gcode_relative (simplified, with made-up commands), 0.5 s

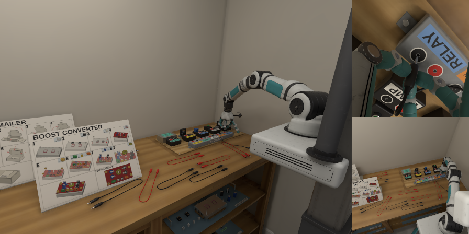R 707 -360 63, 5 -10 -99, 18 98 -9, 9, tips 0 -12 132, 101 -33 138, 7 11 133, -8 10 132, -102 -33 138. Base. Camera -198 864 570, 76 -59 -28, -60 -80 4

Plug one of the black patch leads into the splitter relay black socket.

G91 G1 X-3.9 Y-0.2 Z-5.7 A-0.5 B0.0 C0.1 S5.7
